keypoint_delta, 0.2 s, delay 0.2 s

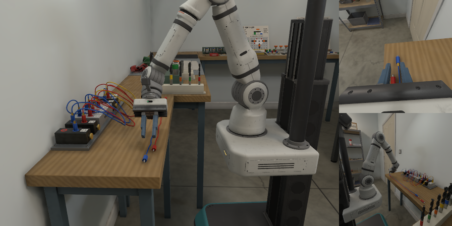R -73 343 792, -4 64 -77, -100 1 6, 23. Base. Camera 411, -1 33 94, 100 2 0

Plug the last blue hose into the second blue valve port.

R500505499500501501500501501 B500500500
